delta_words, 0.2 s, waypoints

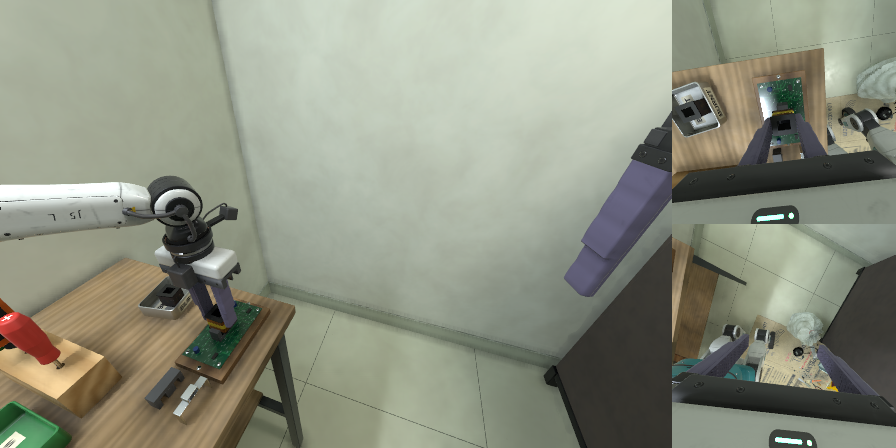R 296 167 165, 0 100 0, 100 0 -4, 128. L -234 431 329, 0 100 0, 95 0 -31, 41. Base. Camera 1324, 0 54 84, 100 0 0

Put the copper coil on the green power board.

R right 0 L down 9 away 1 close 10 B500500500
